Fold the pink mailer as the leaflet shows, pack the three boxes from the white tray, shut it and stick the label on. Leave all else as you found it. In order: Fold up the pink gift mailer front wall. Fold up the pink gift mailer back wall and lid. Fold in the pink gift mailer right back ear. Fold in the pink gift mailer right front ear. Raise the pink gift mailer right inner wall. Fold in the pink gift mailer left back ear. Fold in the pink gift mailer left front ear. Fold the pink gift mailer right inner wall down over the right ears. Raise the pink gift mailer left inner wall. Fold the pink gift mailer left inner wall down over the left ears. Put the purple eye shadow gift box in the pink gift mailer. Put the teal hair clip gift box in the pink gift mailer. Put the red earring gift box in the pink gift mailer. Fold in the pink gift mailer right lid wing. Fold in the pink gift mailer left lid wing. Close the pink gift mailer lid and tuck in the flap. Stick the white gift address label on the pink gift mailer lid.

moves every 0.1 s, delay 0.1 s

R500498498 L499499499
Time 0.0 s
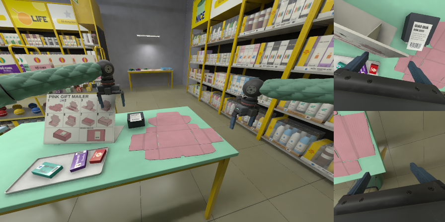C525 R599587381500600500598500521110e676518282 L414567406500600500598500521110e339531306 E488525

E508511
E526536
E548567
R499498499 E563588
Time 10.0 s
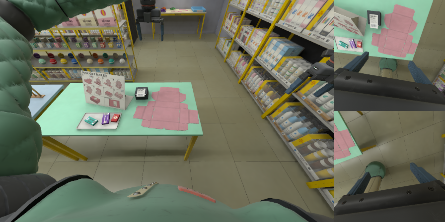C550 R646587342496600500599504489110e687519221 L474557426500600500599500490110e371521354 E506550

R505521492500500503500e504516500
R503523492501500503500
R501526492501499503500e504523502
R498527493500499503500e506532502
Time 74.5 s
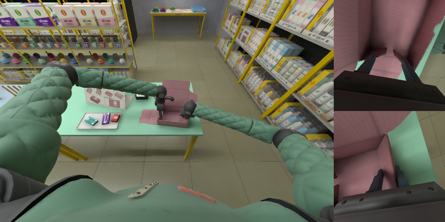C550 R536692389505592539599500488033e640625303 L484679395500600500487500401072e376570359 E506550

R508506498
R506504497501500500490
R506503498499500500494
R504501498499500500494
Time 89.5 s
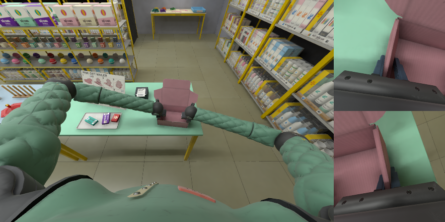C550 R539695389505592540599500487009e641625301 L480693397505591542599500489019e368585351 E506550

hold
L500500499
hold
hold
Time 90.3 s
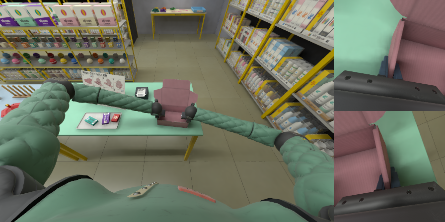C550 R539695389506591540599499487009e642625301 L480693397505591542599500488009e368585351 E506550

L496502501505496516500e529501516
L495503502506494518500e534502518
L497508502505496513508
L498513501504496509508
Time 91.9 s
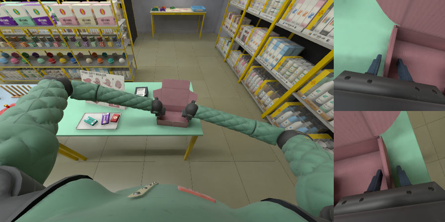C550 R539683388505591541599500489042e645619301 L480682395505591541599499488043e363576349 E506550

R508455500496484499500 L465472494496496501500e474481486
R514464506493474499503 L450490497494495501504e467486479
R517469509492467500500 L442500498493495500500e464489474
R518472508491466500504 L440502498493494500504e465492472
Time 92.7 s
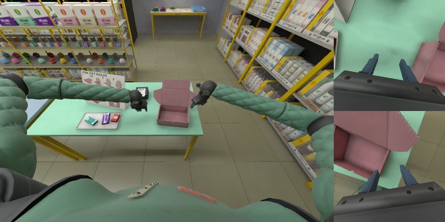C550 R550654392482597518580504559058e659592304 L440673393500596526600500502059e335565327 E506550

R518474521490470505500 L442500496493494500500e475492472
R515478530488474509500 L444500497493495500504
R512482540487479512500 L441499497493494500500
R507487541488486512503 L443499496492494499504
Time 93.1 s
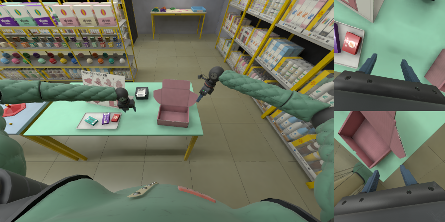C550 R557644403471595494549520585058e655588312 L416673392499599516600500510067e324562314 E506550

R503493526493493508500 L443499495493494499500e484495476
R502496509 L443499495493494499503e487496479
R502499498 L444500495494495499500e489498481
L447505494494496500500e493501487
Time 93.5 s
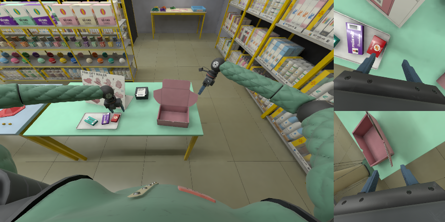C550 R558642411463591482538532586061e651588315 L393674390500600506598499518074e317560301 E506550

R501500498500500500500 L451513496496497500500e496503492
L455521498497497500500e499506497
L460528499e501507501
R501499500 L467527499
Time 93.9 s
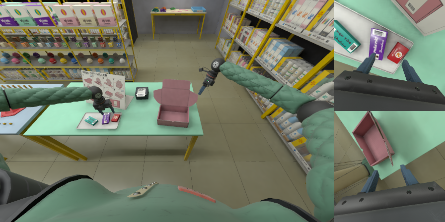C550 R558642412463591482538532586061e650589316 L373680390500600500597500523074e314561296 E506550

L480517498
L492505498
R501498498
hold
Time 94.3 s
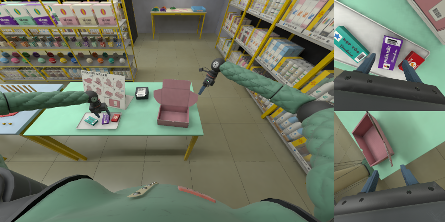C550 R559642411463591482539532586061e651589316 L365687389500600500597500523074e314562295 E506550

hold
hold
R501499499
R503500498
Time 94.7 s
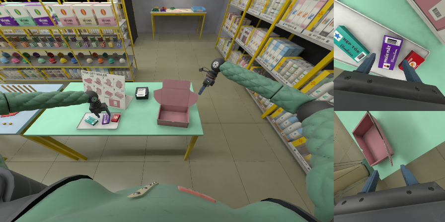C550 R558642412463591482539532586061e650589316 L365687389500600500597500523074e314562296 E506550

hold
hold
R501498499
hold
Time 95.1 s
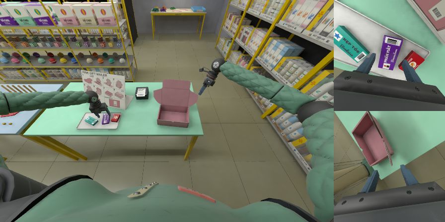C550 R559642411463591482539532586061e651589316 L365687389500600500597500523074e314562296 E506550

L501501499500501500497
L501510499
L500518499500501500497
L500520499
L500516500501500500497
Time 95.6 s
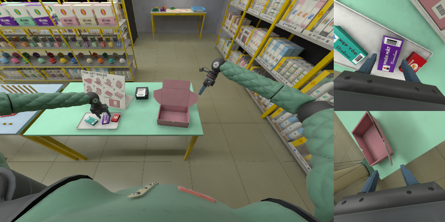C550 R559642412463591482539532586061e651589316 L365693389500600500598500522069e316564298 E506550

L501510499
L501503499500500500497
L501499499
L501498499500500500497
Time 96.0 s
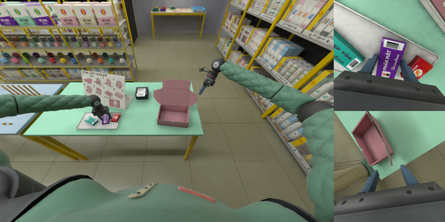C550 R559642411463591482539532586061e651589315 L366696389500600500598500522063e316565299 E506550

hold
L500498499500500501497
hold
L501498499500500500497
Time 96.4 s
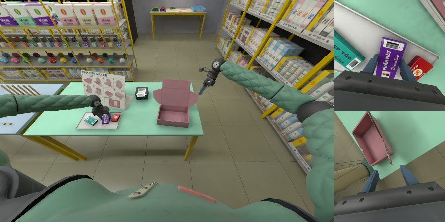C550 R559642411463591482539532586061e651589316 L365696389500600500598500522057e316565299 E506550

hold
L501498499500500500497
L501493499
L502478499
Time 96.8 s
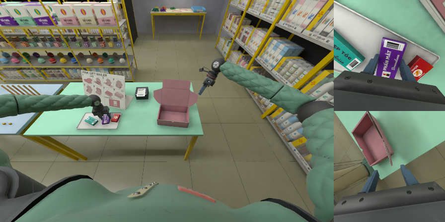C550 R559642411463591482539532586061e651589316 L365696389500600500598500522055e316565299 E506550

L507463499e497490496
L518453499e498486499
L531453499
L543459500500501500500
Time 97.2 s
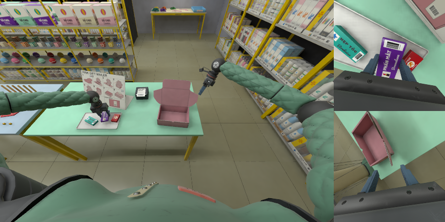C550 R559642411463591482539532586061e651589316 L370682389500600500598500522055e314560296 E506550

L549471500500502500500
L555483500500503500500e517500532
L557493499500504500500e520502536
L559497499500504500500e524505540
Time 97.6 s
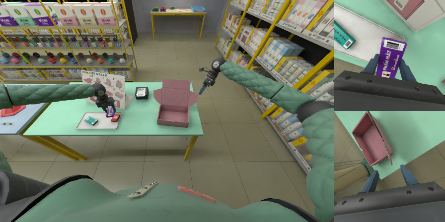C550 R559642412463591482539532586061e651589316 L390672390500600500598500519055e318559304 E506550

L560498499500504500500e527506542
L561498499500504500500e529505543
L560498499500504500500e532507543
L560499500500504499500e534509542
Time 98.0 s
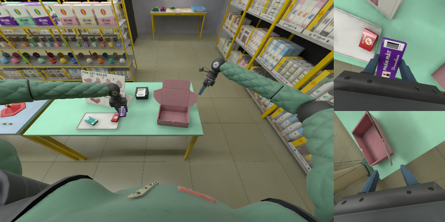C550 R559642411463591482539532586061e651589315 L417672390499600500599501512055e328560319 E506550

L558498500500504499500e536509541
L558499499500504500500e538509541
L558498499500504500500e540509540
L559498500500504500500e543508540
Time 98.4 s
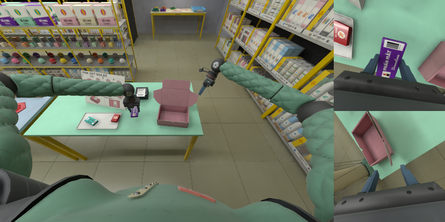C550 R559642411463591482539532586061e650589315 L438672390500600500600500507055e341563333 E506550

L560498500500503499500e544508538
L559498499501503499500e546509536
L559498499501504500500e547510534
L559498499500504500500e549509533
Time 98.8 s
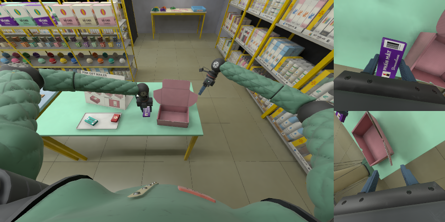C550 R558642411463591482538532586061e650589315 L461672390500600500600500503055e357565347 E506550

L559498500500504500500e551510531
L558499500500504500500e553511529
L559499500500504500500e554510527
L558499499500504499500e554511524
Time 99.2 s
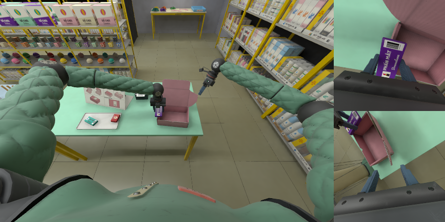C550 R558642411463591482538532586061e650589315 L485672391499600500600501497055e376568358 E506550

L557498499501504499500e554511521
L556499499501504500500e553512518
L557498500500504500500e557510517
L557498500500504500500e556511514
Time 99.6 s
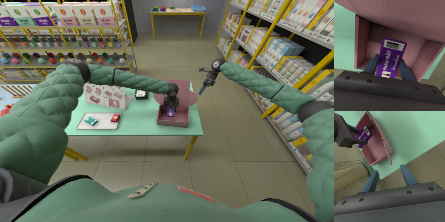C550 R558642411463591482538532586061e650588315 L509672391499600500600501491055e397571366 E506550

L551498500500504499500e551509511
L529499499e533508506
L509498499e514505502
Le505506500
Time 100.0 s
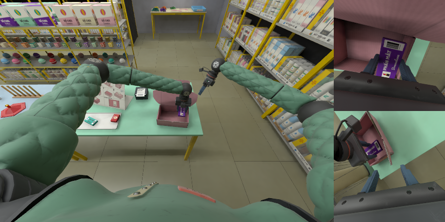C550 R558642411463591482538532586061e649588315 L525672391500600499599500487055e409572368 E506550

hold
L498502499
L499513500
L499525501501499500500
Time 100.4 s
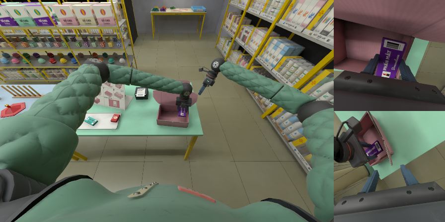C550 R558642411463591482538532586061e650589315 L526673391500600500599500487055e410573368 E506550

L499534501
L499536500e513525497
L499537499e514524497
L499532499500500500500e514522497
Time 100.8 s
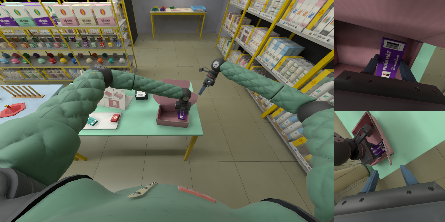C550 R558642411463591482538532586061e649588315 L526689392500600500599500488055e412582367 E506550

L498523499
L499513499500500500508
L499504499
hold
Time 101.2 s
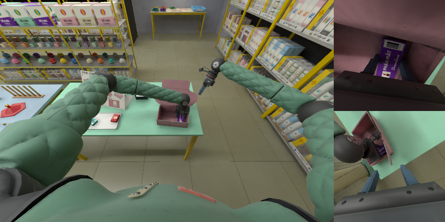C550 R558642411463591482538532586061e649588315 L525696391500600500599500488062e414586366 E506550

hold
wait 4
L498498499
hold
L498498499
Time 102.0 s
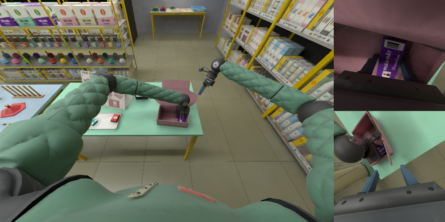C550 R558642411463591482538532586061e649588315 L525696392500600500599500488063e413586366 E506550

hold
hold
L499482499
L499464499e499484504
L498450499e495475505
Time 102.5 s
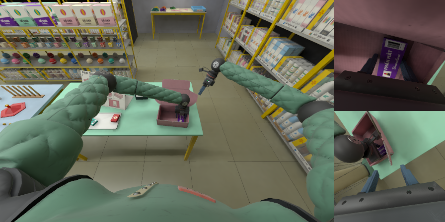C550 R558642411463591482538532586061e649588315 L525692391500600500599500488063e412582367 E506550

L495446499500499500500e491474504
L479456498500496500500e480480500
L462471497500493500500e467486495
L447487497500490500500e457492490
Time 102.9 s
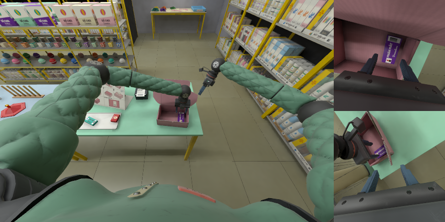C550 R558642411463591482538532586061e649588315 L517673391500600501600500493063e401572367 E506550

L443495497500489500503
L442499497499488500500
L442499496499488500500e455501482
L442500496500488500500e456497481
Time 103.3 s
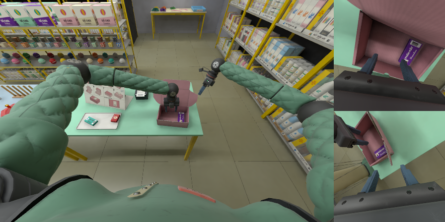C550 R558642411463591482538532586061e650589315 L498672390500600500600500507066e381570360 E506550

L442499496500489500500
L442499497500488500500
L441499496500488500500e459499475
L441500496500488500500e460496474
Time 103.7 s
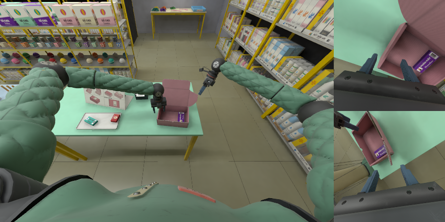C550 R558642411463591482538532586061e650589315 L471672389500600500597500526066e361568349 E506550

L441499496500489500500
L442500496500489501500
L443499497500488501503
L442499497500488500500e467495470
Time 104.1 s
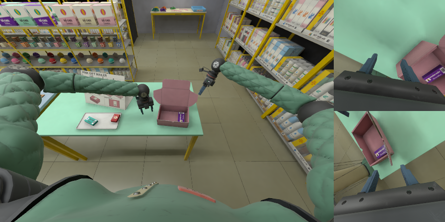C550 R559642411463591482539532586061e650589315 L451672388500600500592500539066e344566336 E506550

L442499496500488500500
L444499496500489500500
L443500496500488501500
L442499497500488500500e475496469
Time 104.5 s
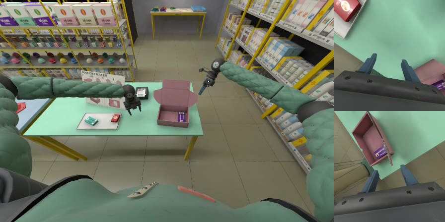C550 R559642411463591482539532586061e650589315 L425673387500600500583500556069e330564321 E506550

L443498496500489500500e478493471
L443498496500489500500
L445499496500488501500
L444499496500488501500
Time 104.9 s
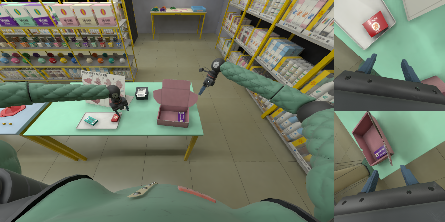C550 R559642411463591482539532586061e651589316 L401673386500600500573500569069e319561306 E506550

L444499496500488500503
L443498497500488500500e487497475
L443498497500489501500e489494478
L444498496500489501500
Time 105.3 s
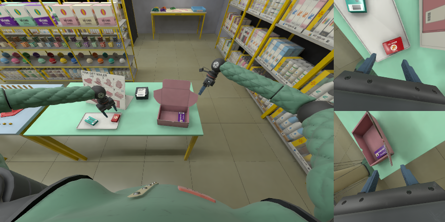C550 R559642412463591482539532586061e651589316 L378673385500600500560500580072e313560292 E506550

L444499496500489500500
L446503496500489500500
L447506497500491500500
L451513497500493501500
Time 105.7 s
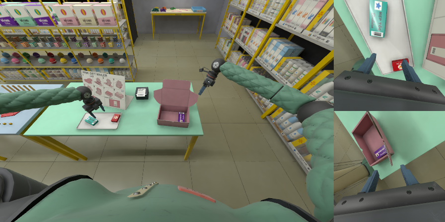C550 R559642412463591482539532586061e651589316 L358674384500600500549500587072e308559282 E506550

L455520496500496501500
L462525497
L468526497e504505511
L480517498
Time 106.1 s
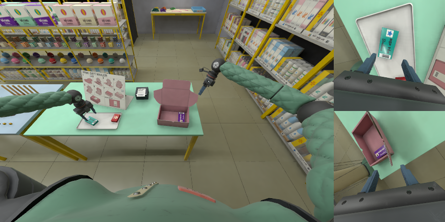C550 R559642412463591482539532586061e651589316 L340683383500600500544500590072e308561280 E506550

L493505499
hold
hold
hold
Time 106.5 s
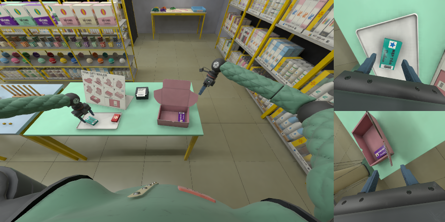C550 R559642412463591482539532586061e651589316 L336687383500600500545500589072e308560280 E506550

hold
L502498500
L503498500
hold
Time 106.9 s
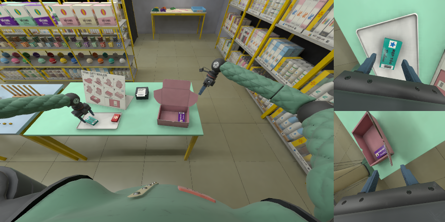C550 R559642412463591482539532586061e651589316 L336687383500600500545500589072e308560281 E506550

hold
hold
L501508499500499500497
L501518499
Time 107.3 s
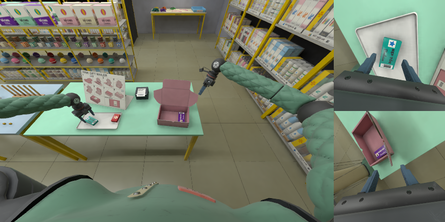C550 R559642412463591482539532586061e651589316 L337688383500600500544500590069e309561282 E506550

L501521500501500500497
L500517500501500500500
L501510499500500500497
L501504498500500500500
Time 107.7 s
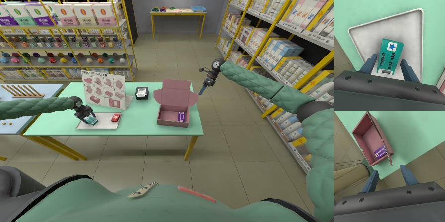C550 R559642412463591482539532586061e651589316 L337695383500600500544500590063e310563285 E506550

L501500498500500500497
hold
L500498499500500500497
hold
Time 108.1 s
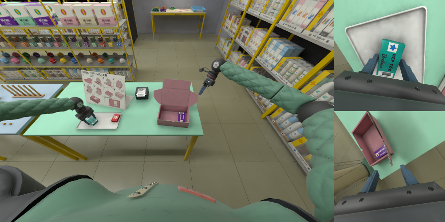C550 R559642412463591482539532586061e651589316 L337696383500600500544500590057e310564285 E506550

L501498499500500500497
L501498499
L501498499501500500497
hold
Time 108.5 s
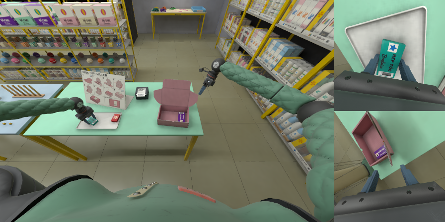C550 R559642412463591482539532586061e651589316 L337696383500600500544500590052e310564285 E506550

L501498499500500500497
hold
hold
L502481499
